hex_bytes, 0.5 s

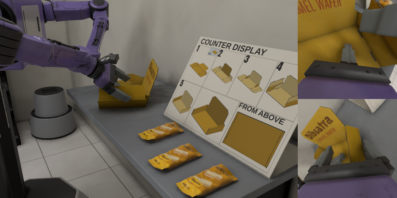R -84 307 930, 70 60 38, 8 47 -88, 94. L -101 365 1003, 67 66 -34, -45 0 -89, 0. Base. Camera 386, 0 35 94, 100 0 0

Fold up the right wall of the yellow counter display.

8F586F7207D480D7D118880F8037EA800800800FFF800800800
